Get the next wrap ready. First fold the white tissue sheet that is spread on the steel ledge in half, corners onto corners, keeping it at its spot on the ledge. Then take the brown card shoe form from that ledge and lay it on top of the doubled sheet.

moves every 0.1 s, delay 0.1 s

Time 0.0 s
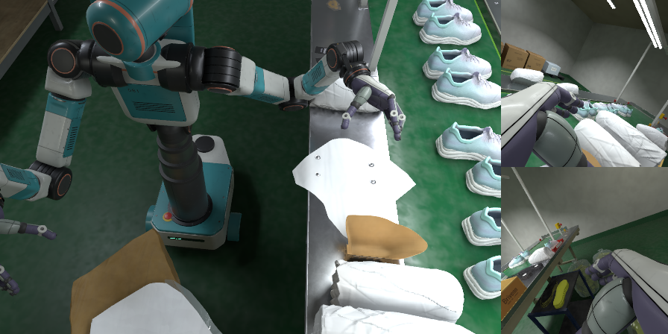C553 R394678329585546473472495404093t515490622i521603619m504605623r487605619l472601598e358727411 L568661400470533411409519538093t515510622i521397619m504395623r487394619l472398598e535720490

hold
Lm500501500
Li498500500m500515501r500508502l500502501
Li496500500m500539494r500536501l501519507
Li495500500m501557477r501558485l504543503
Lm502550466r503559464l509560482
Lm502528471r504537462l509547467
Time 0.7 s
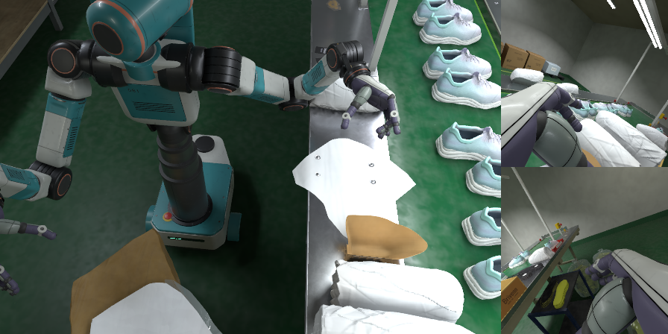C553 R394678329585546473472496404093t515490622i521603619m504605623r487605619l472601598e358727411 L568661400470533411409519538070t515510622i516397619m505453603r489453606l475443602e535720490

Lr503515473
Lm501503494l502505488
Lr500501495l501501498
R500498500 L500498501l501501498
R500494501e497494501 L500495501r500501498e500496500
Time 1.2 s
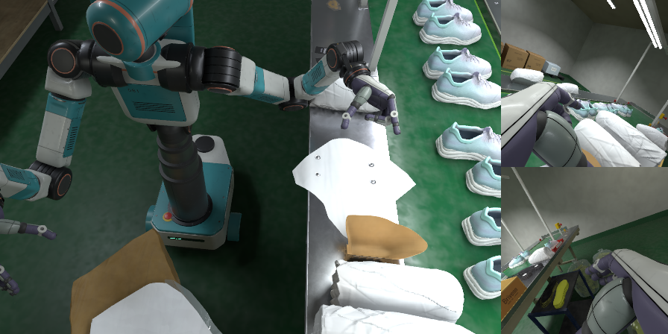C553 R394678329585546473472496404093t515490622i521603619m504605623r487605619l472601598e358727411 L568661400470533411409519538065t515510622i516397619m507464587r491468580l481467574e535720490

R500490501e496489503 L500491501l502501497e501492500
R500485501e496484504 L500486501l501500498e501488500
R500483501e496480505 L500483500l501500499e502485500
R500479501e496477504 L500479500e503481500
R500475501499500500500e497475502 L500475501e505479499
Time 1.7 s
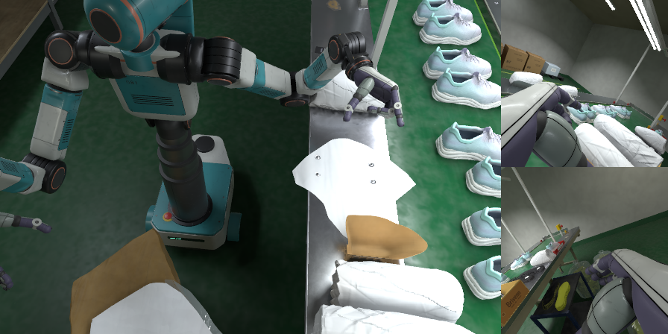C553 R394670329585546473472496404093t515490622i521603619m504605623r487605619l472601598e356720412 L568654400470533410409520538065t515510622i516397619m507464587r491469578l481468571e536714490

R500473500e497474501 L500474501e506478499
R500476500e497475502 L500477501e503480500
R500478500e498476503 L500478500499500500500e502480500
R500479500e499477503 L500478500e502481499
R500479500e499477503 L500479500e503481499
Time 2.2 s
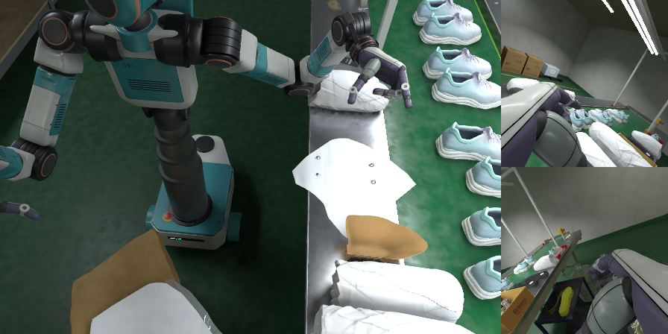C553 R394656329585546473472495404093t515490622i521603619m504605623r487605619l472601598e354704413 L568640400470532410409520537065t515510622i516397619m507464587r491469578l481468571e538700490

R500481501e499478503 L500481500e502481499
R499481501e499479504 L500481500e501482500
R499480500e499478503 L500479501e502481499
R500480500e499478502 L499480501e502481499
R500481500e500479502 L499481500e502482499
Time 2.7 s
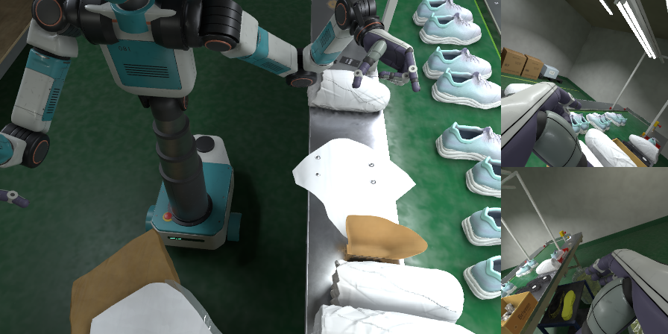C553 R394646329585546473472495404093t515490622i521603619m504605623r487605619l472601598e354694415 L568630400470532410409520537065t515510622i516397619m507464587r491469578l481468571e539692489

R500481500e500479502 L500481500e502481499
R500481501e499479503 L500481500e501481499
R500481501e499479503 L500481500e501481499
R500480500e499478502 L500479500e502481498
R500480500e500478502 L500480500e501481498
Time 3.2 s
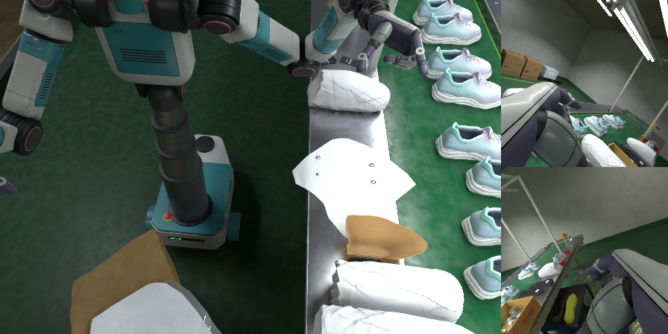C553 R394635329585546473472495404093t515490622i521603619m504605623r487605619l472601598e353680416 L568618400470532410409520537065t515510622i516397619m507464587r491469578l481468571e540680489

R500480500e500478502 L500480500e501480499
R500480500e499478501 L500480501e501480499
R500481500e499479502 L500481501501500500500e501481498
R500480500e499478501 L500480500e501481498
R500480500e499478501 L500480500e501481498
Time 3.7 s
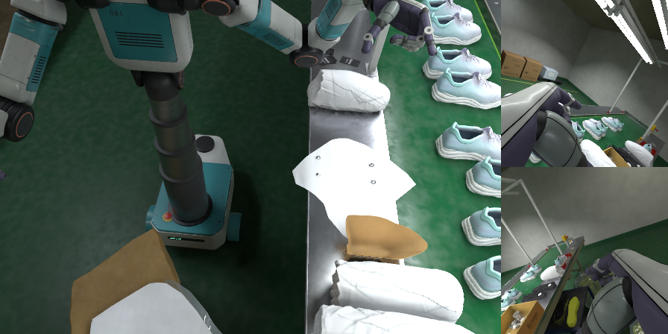C553 R394624329585546473472495404093t515490622i521603619m504605623r487605619l472601598e353668417 L568607400470533411409519538065t515510622i516397619m507464587r491469578l481468571e541669488

R500480501501500500500e499478501 L500480500e500482498
R500480501e499478501 L500479500e500481498
R499479500e498478502 L500479500e500481498
R499480500e498478502 L500480500e500481497
R500482500e498479503 L500481500e499483497
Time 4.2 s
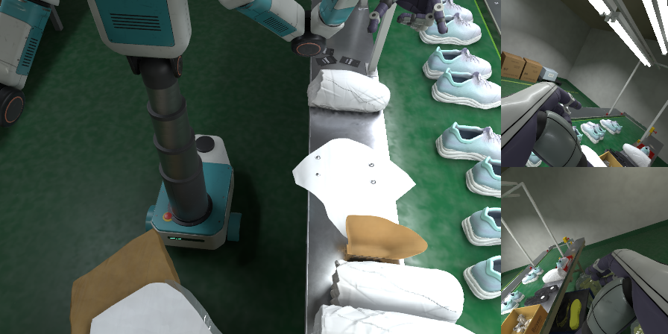C553 R394613329585546473472496404093t515490622i521603619m504605623r487605619l472601598e352656418 L568596400470533411409519538065t515510622i516397619m507464587r491469578l481468571e541659486

R500485500e499481504 L500484500e496485498
R500489500e499486504 L500489500e496489498
R500493500e498491502 L499493501e498494497
hold
L500498500
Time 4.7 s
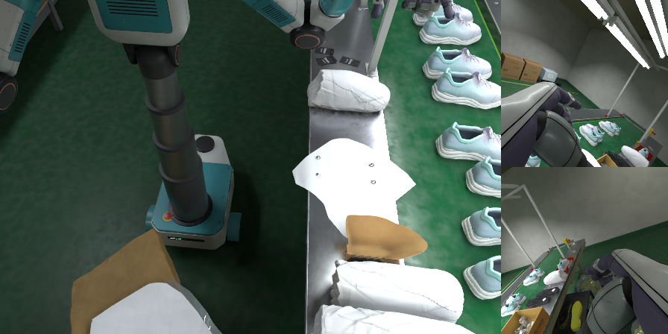C553 R394608329585546473472496404093t515490622i521603619m504605623r487605619l472601598e351650420 L568591400470533411409519538065t515510622i516397619m507464587r491469578l481468571e539654485

hold
R500498501
hold
L501502501500499500500t500499500
L505510502502496500500t500494501i500505501m500500499r500500499l501500499
L510520504504493501500t500498500i500501500l501500500
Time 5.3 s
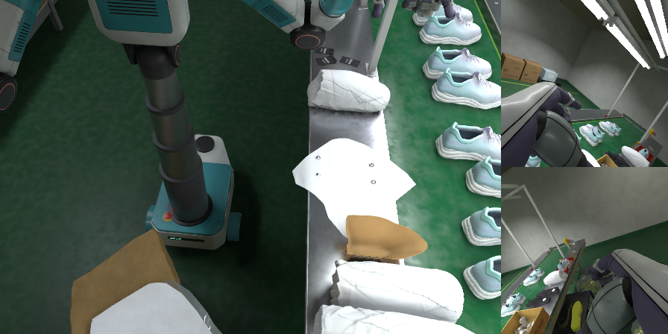C553 R394608329585546473472496404093t515490622i521603619m504605623r487605619l472601598e351650419 L568592400471533410409519536064t515509622i516397619m507464587r491469578l481468571e538655486

L515532505506489501500t500499500
L519541507508486501500t500489501i500509502m500501498r500500497l501500498
L520544507509485501500t500499500i500499500m500500501r499500500l501500500
L520544507509485502500t500498499i499500500r500500501l500500501
L519544508509485501500t500499499r500500501
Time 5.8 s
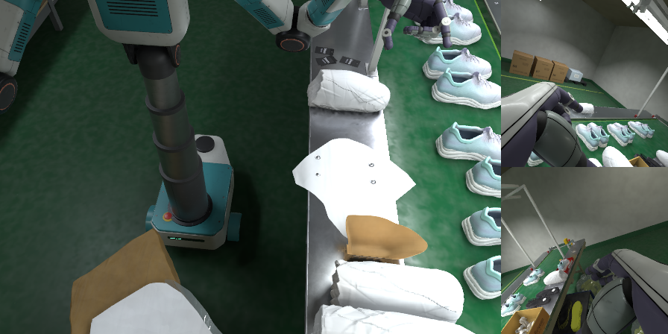C553 R394608329585546473472496404093t515490622i521603619m504605623r487605619l472601598e351650419 L578612403491545411402514517055t515502623i516401620m507464586r491469577l482468570e527661491

L517543509509486500500i500503501
L514541511508486499500t500495500i500506502
L512540513509487498500t500495500i500506502
L510543516510487497500i500507502
L508546519511486496500t500496500i500504501e467511504
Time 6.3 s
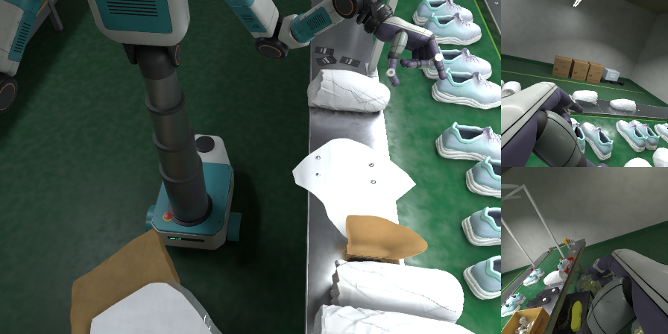C553 R394608329585546473472496404093t515490622i521603619m504605623r487605619l472601598e351650419 L588636409514559421401514493047t515497622i515406621m507464587r491469578l481468571e513668492

L504546522511487495500i500505501
L499543525512489494500t500495500i500505501
L495541525512490493500t500493500i500505501
L492539525512492492500t500491500i500505501e459500513
L487537525512494491500t500492500i500506500e465491528
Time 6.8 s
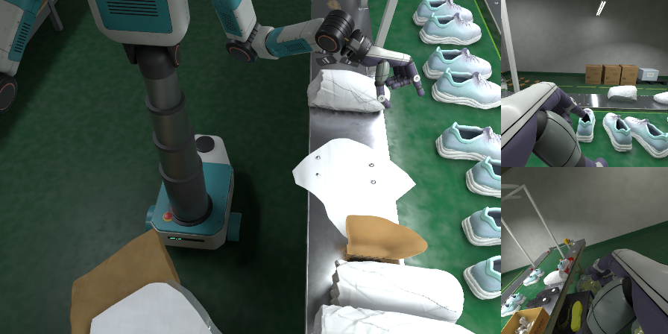C553 R394608329585546473472496404093t515490622i521603619m504605623r487605619l472601598e351650419 L589661422537571440407529477036t515490622i515414623m507464587r491469578l481468571e491672496

L482535526512495490500t500494500e467486533
L476534526513497489500t500496500i500504500e464483532
L469532524513500488500t500496500i500506500e462480529
L463528521513503489500t500496500i500506500e460478526
L464523517511504490500t500501500e467478523
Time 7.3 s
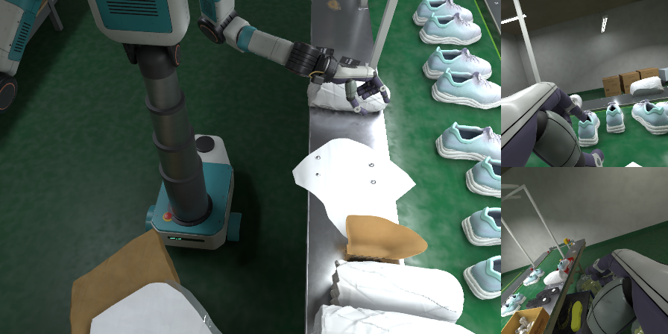C553 R394608329585546473472496404093t515490622i521603619m504605623r487605619l472601598e351650419 L576680436555573460417552482023t515481622i516423623m507464587r491469578l481468571e471662513

L478513510507503494500t500501500e493481523
Lt500499500i499501500e519485524
Lt500495499i500504500m500500499e533485523
Lt501486497i501514499m500501496r500501496l501500497e537483522
Lt500499500i500499500m499500500r500500499l501499500e538482520
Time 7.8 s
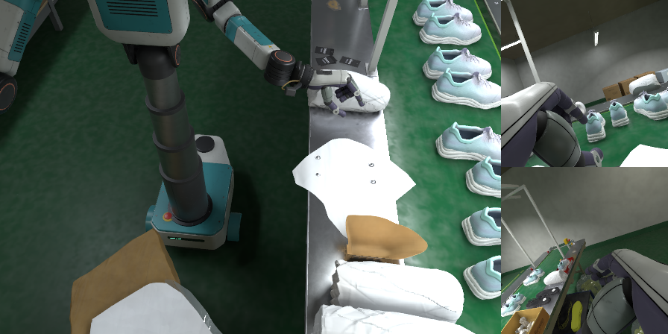C553 R394608329585546473472496404093t515490622i521603619m504605623r487605619l472601598e351650419 L568685440559573464420559490017t515478622i515428623m507464587r491469578l481468570e479653525

Li499495500m500500501e540482517
Lr500499502e541481514
Lr500500501e543479511
Le544478507
L499500500e544478504
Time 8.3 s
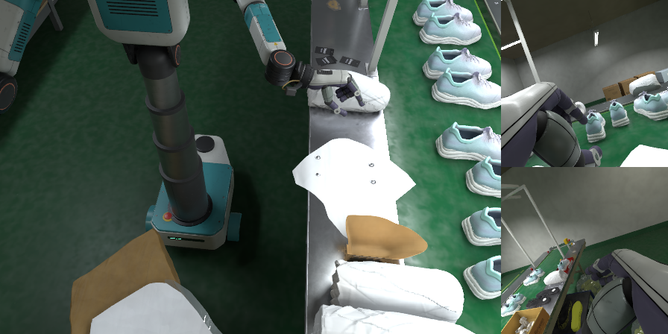C553 R394608329585546473472496404093t515490622i521603619m504605623r487605619l472601598e351650419 L568685440559572464420559490018t515478622i515426623m507464587r491469578l482467570e501642532

L487505502503503498500e532481503
L469512506507506495500i500501500e507489505
L456515507509508493500e501492505
L452514506508510494500e502494502
L452513503508511495500e508495500
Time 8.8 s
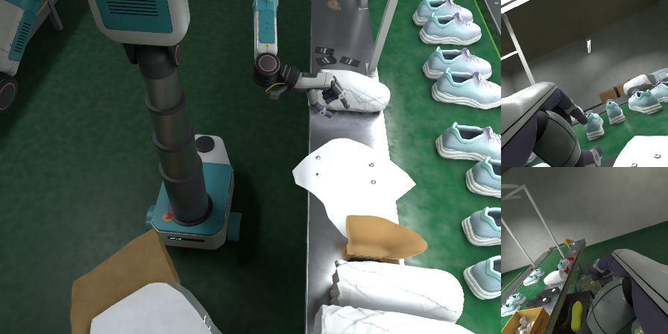C553 R394608329585546473472496404093t515490622i521603619m504605623r487605619l472601598e351650419 L554690443561571465425566503018t515478622i515427623m507464587r491469579l482467570e509635534

L451512502508511495500e507500497
L457509501507510495500e500502499
L467507500505508497500e494504500
L481504500503504499500e495503500
L493502500
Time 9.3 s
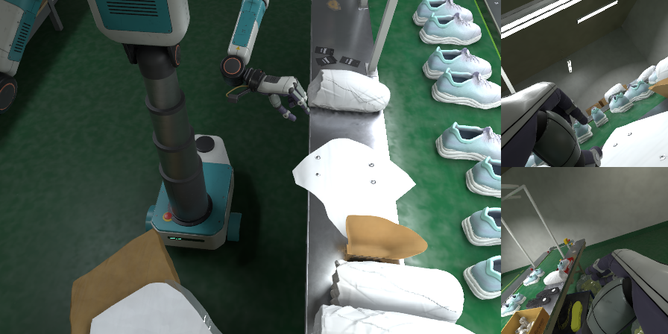C553 R394608329585546473472496404093t515490622i521603619m504605623r487605619l472601598e351650419 L532695444561571464433570523018t515478622i515427623m507464587r491469579l482467570e509636533

L499500500500501500500
L500500500
hold
L499507497500501498500
L496517492499503495500
